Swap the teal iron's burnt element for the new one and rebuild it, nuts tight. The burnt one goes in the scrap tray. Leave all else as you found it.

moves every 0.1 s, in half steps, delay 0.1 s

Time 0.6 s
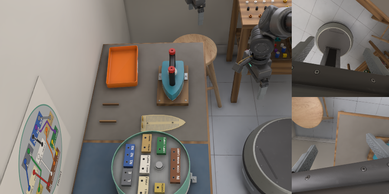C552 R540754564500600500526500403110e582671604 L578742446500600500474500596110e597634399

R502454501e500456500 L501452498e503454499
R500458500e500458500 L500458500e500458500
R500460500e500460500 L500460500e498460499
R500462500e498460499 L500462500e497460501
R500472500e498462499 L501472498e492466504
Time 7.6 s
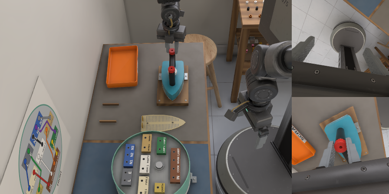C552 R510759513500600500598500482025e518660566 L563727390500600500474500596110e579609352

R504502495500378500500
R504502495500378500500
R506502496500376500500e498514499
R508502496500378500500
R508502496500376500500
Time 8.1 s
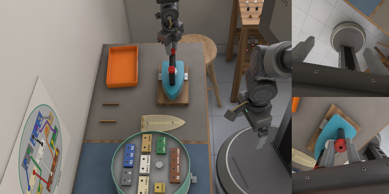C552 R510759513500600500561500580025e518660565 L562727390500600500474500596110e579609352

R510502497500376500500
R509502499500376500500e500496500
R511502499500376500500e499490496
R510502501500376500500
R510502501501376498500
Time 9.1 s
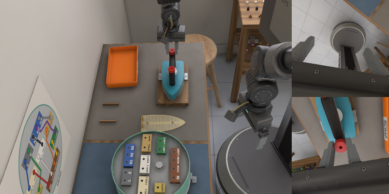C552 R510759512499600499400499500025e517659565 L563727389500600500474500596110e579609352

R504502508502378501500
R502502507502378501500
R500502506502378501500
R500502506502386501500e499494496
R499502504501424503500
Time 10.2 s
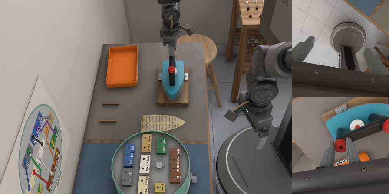C552 R511759512500600500474500404025e518661565 L563727389500600500474500596110e579609352

R498500499500596500500
R500498500500618500500e500500500
R501498498500620500500
R501500498500622500500
R500500500500624500500e500504500
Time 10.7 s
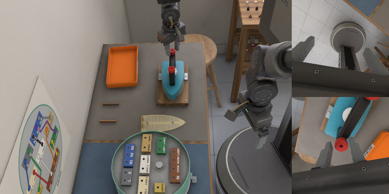C552 R511759512500600500413500451037e518661566 L563727389500600500474500596110e579609352

R499500502500624500500
R502500501500622500500
R502500501500622500500e500502500
R500500500502622501500
R499500497500620500500
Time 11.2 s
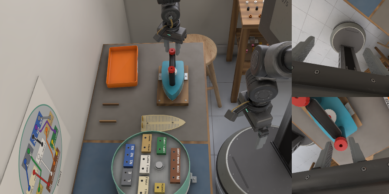C552 R511759513500600500418500558037e518663566 L563727390500600500474500596110e579609352

R501500498500622500500
R500498500500622500500e501500503
R501500503500620500500
R502500501500622500500
R500500500500624500500e500502500
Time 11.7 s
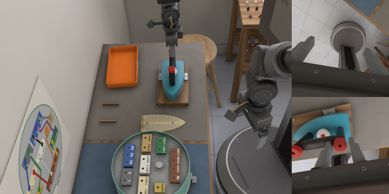C552 R511759512500600500514500599037e518664567 L563727390500600500474500596110e579609352

R500500500500622500500
R500500500500622500500
R502500501500624500500
R500500500500622500500e499500497
R500500500500622500500
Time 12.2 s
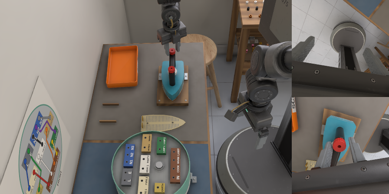C552 R511759512500600500595500530037e518665567 L563727389500600500474500596110e579609352

R501500498500622500500
R500500500500624500500e500502500
R500498500500622500500
R500498500500622500500
R502500501498616499478
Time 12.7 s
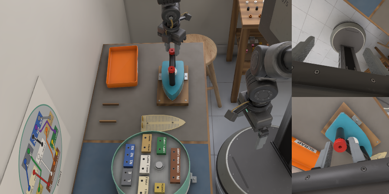C552 R511759512500600500570501428037e518666567 L563727389500600500474500596110e579609352

R500502500498574499500e502500505
R500500500500522500500
R501498498500456500500
R502498501502406501500
R502498501502380501500e498494495
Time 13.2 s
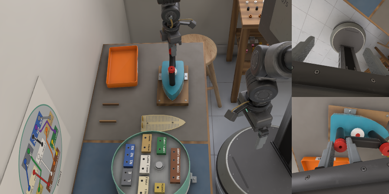C552 R510759512500600500533500406027e518666568 L562727389500600500474500596110e580609352

R503498499500376500500
R503498499500376500500
R503498499500378500500e499494496
R503498499500374500500
R503498497502376501500
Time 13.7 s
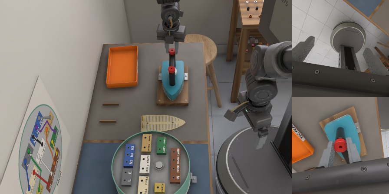C552 R510759513500600500599500487027e518665567 L562727390500600500474500596110e579609352

R505498498502376501500e496494492
R505498498500376500500
R505498498500374500500
R507498498500374500500e501494498
R506498500500374500500
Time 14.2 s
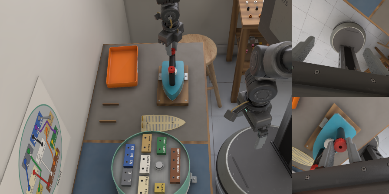C552 R510759513499600500556500583027e518664567 L562727389500600500474500596110e579609352

R506498500501376498500
R506498500501376498500e499494497
R506498500501376498500
R506498502501376498500
R506498502500374500500e502494501
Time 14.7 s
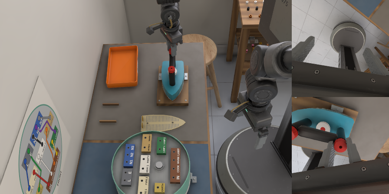C552 R510759512499600500449500586027e518663566 L562727389500600500474500596110e579609352

R506498502502376501500
R505498504502376501500
R505498504502376501500e499492496
R505498504502376501500
R503498503502376501500
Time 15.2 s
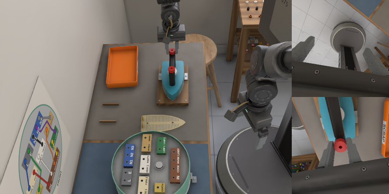C552 R510759512500600499400500491027e518662566 L562727389500600500474500596110e579609352

R503498503502374501500e499494497
R503498503502376501500
R501498503502384501500
R501498503502426501500
hold
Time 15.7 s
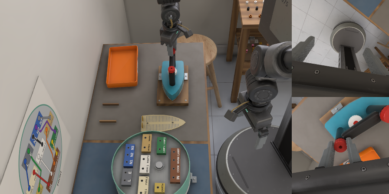C552 R510759512500600500463500407027e518661566 L562727389500600500474500596110e579609352

hold
R501498503500500500500
Re501492498
hold
hold
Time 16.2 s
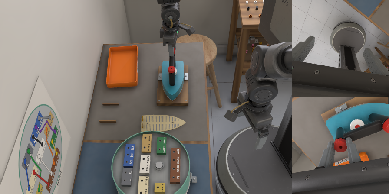C552 R510759512500600500475500403027e518661566 L563727389500600500474500596110e579609352

R501498503502502501510
R501498503502512501500
R502498501500554500500
R501500498500596500500
R500502500500618500500e500502500
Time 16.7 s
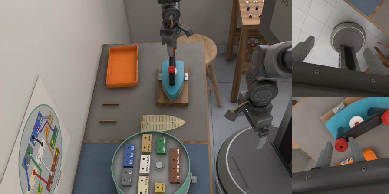C552 R511759512500600500452500413037e518661565 L563727389500600500474500596110e579609352

R498500499500622500500
R500498500500624500500
R500500500500622500500
R500500500499622502500e500502500
R500500500499624502500
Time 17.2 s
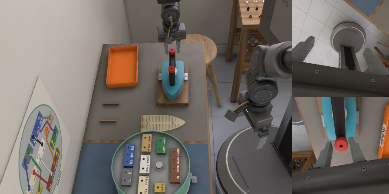C552 R511759512500600500400500504037e518662566 L563727389500600500474500596110e579609352

R502500501500622500500
R502500501501622498500e500504500
R500500500500624500500
R499498497500624500500
R501500498500624500500e499502502
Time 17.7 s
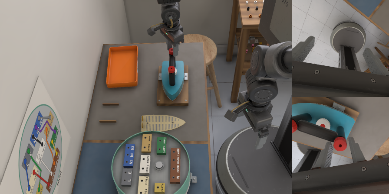C552 R511759513500600500461500592037e518663566 L563727389500600500474500596110e579610352

R500500500500622500500
R500500500500622500500
R502500501500624500500e500502500
R502500501500624500500
R500500500500622500500
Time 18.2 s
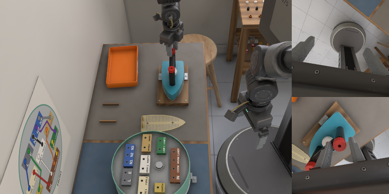C552 R511759512500600500565500576037e518664567 L563727390500600500474500596110e579609352

R500500500500622500500e500502500
R500498500500622500500
R500498500500624500500
R500500500500622500500
R500500500500624500500e500500500
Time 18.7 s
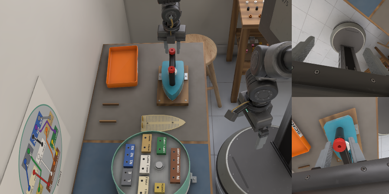C552 R511759512500600500597500475037e518665567 L563727389500600500474500596110e579609352

R500500500500622500500
R500500500500620500500
R500500500500614500478e499502502
R502500501498576499500
R500500500500524500500
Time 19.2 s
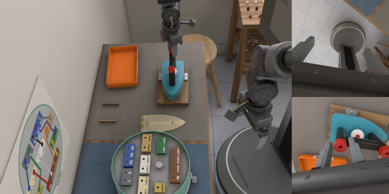C552 R511759512500600500526500403036e518666567 L563727389500600500474500596110e579609352

R500500500500458500500
R500500500500406500500
R500500500500380500500e499494496
R501500498500376500500
R503500499500378500500
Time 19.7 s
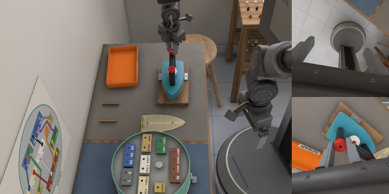C552 R510759513500600500577500436026e518666567 L563727390500600500474500596110e579609352

R503500499500378500500e499496496
R503500497500376500500
R503500497500376500500
R505500498500376500500e499496497
R505500498500376500500
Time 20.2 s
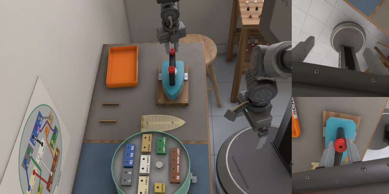C552 R510759513500600500591500541026e518665567 L562727390500600500474500596110e579609352

R505500498500376500500
R507500498500376500500e499496496
R507500498500376500500
R506500500501374498500
R508500501501376498500e500496500
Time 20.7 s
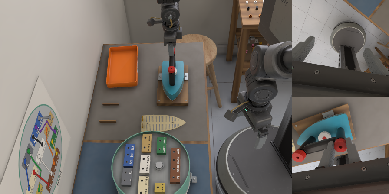C552 R510759512499600500502500600026e518663567 L562727390500600500474500596110e579609352

R508500501501378498500e498492493
R508500503503374499500e498494495
R508500503502378501500e499496497
R508500503502376501500e500496500
R505500504502376501500e499496496
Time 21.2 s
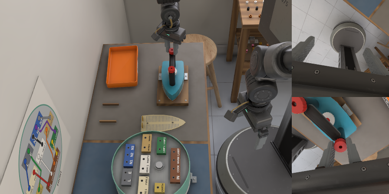C552 R510759512499600500411500546026e518662566 L562727389500600500474500596110e579609352

R505500504503376499500
R505500504502374501500
R503500503502376501500e499496497
R503500503502378501500
R503500503500378500500e501492498
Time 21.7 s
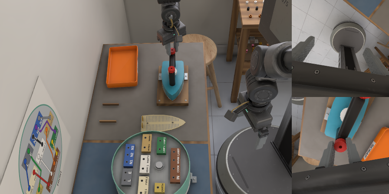C552 R510759512499600500420499440026e518661566 L563727389500600500474500596110e579609352

R503500503501386498500
R501500503503426499500
R501500503500472500500
hold
hold
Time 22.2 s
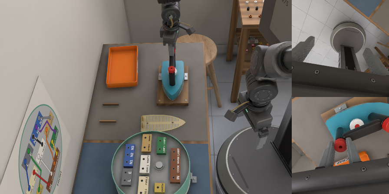C552 R511758512500600499474499403026e518660566 L563727389500600500474500596110e579609352

R501500503502502501511
R501500503502512501500
R501500503500552500500
R500500500500596500500
R500500500500618500500e500500500
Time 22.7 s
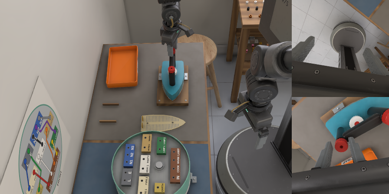C552 R511759513500600500451500413037e518661566 L563727389500600500474500596110e579609352

R501500498500622500500 L500500500
R501500498500624500500
R500500500500622500500e499502502
R499500502500624500500
R500500500500622500500
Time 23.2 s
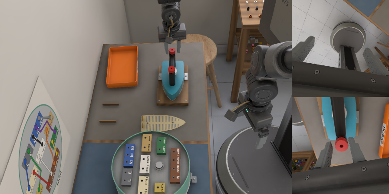C552 R511759513500600500400500505037e518662566 L563727390500600500474500596110e579609352

R500500500500622500500e501504503
R500500500500622500500
R501498498499622502500
R501498498500622500500e499502497
R500500500500620500500
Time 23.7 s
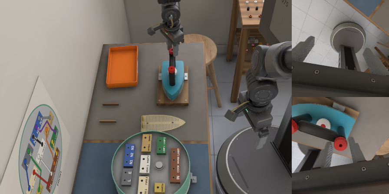C552 R511759512500600500461500592037e518663567 L563727390500600500474500596110e580609352

R499500502500622500500
R500500500500622500500e500502500
R500500500500622500500
R500500500500624500500
R502500501500622500500e501502503
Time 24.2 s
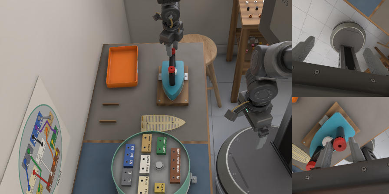C552 R511759513500600500565500576037e518664567 L563727390500600500474500596110e579609352

R500500500500624500500
R500500500500620500500
R500500500500622500500e499502497
R500500500500624500500
R501498498500622500500
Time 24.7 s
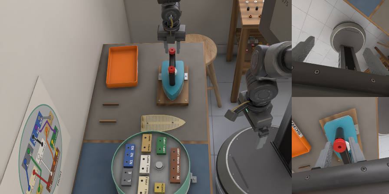C552 R511759513500600500597500475037e518665567 L563727390500600500474500596110e579609352

R502500501500622500500e500504500
R502500501500624500500
R500500500500616500478
R500500500500576500500
R500500500500524500500
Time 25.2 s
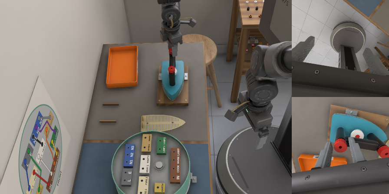C552 R511759512500600500526500403037e518666567 L563727390500600500474500596110e579609352

R500500500500456500500e500492500
R500500500500404500500
R500500500500380500500
R501500498500378500500e500494500
R501500498500378500500
